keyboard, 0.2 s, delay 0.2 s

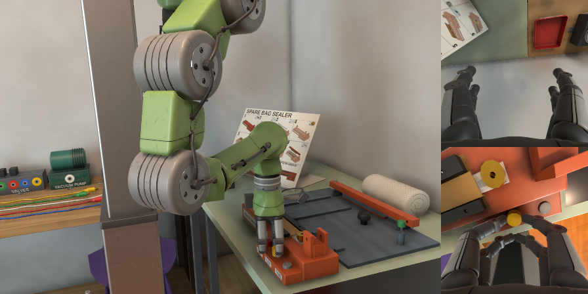R 91 424 795, 0 100 0, -2 0 -100, 22, tips 17 -19 146, 18 19 146, -18 7 142, -18 -7 142. L -147 143 1643, -2 97 26, -99 2 -15, 126, tips 18 74 147, 18 -74 147, -18 -74 147, -18 74 147. Base. Camera 472, -1 22 98, 100 6 0

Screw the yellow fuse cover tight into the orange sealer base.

R> z9 thumb 1 0 1 index 0 0 1 middle 0 8 3 ring 0 -8 3
